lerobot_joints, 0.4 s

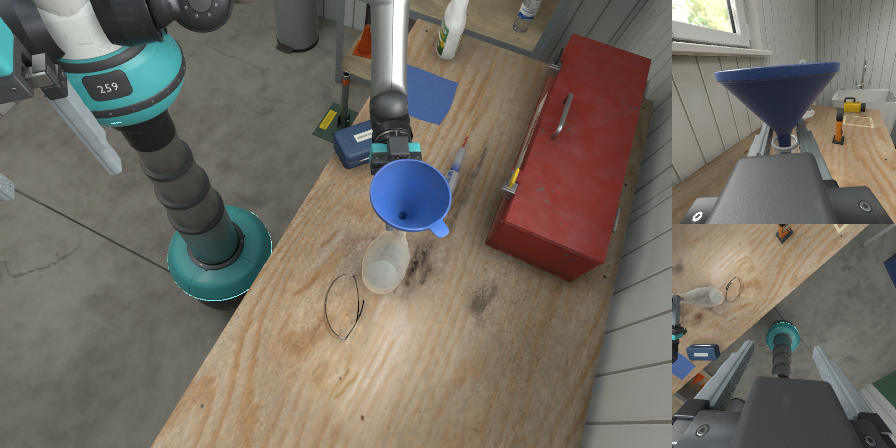R joints 145 -8 -131 37 -23 111 -143, 400 20 557, 0 0 -100, 0 -100 0, 80. L joints 21 103 -65 112 84 44 1, 427 386 291, 96 -27 -1, -27 -96 0, 30. Torso joints 360. Camera 667 184 871, -41 16 -90, 31 95 2
{"right_j1.pos": 144.6, "right_j2.pos": -8.2, "right_j3.pos": -131.3, "right_j4.pos": 37.0, "right_j5.pos": -22.6, "right_j6.pos": 111.0, "right_j7.pos": -143.0, "right_grip.pos": 100, "left_j1.pos": 21.3, "left_j2.pos": 102.9, "left_j3.pos": -65.3, "left_j4.pos": 112.3, "left_j5.pos": 84.0, "left_j6.pos": 44.2, "left_j7.pos": 0.5, "left_grip.pos": 38, "t1.pos": 360.0}

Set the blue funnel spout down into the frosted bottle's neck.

{"right_j1.pos": 144.6, "right_j2.pos": -8.2, "right_j3.pos": -131.4, "right_j4.pos": 37.0, "right_j5.pos": -22.6, "right_j6.pos": 111.0, "right_j7.pos": -143.0, "right_grip.pos": 100, "left_j1.pos": 21.3, "left_j2.pos": 102.9, "left_j3.pos": -65.3, "left_j4.pos": 112.3, "left_j5.pos": 84.0, "left_j6.pos": 44.2, "left_j7.pos": 0.5, "left_grip.pos": 100, "t1.pos": 360.0}
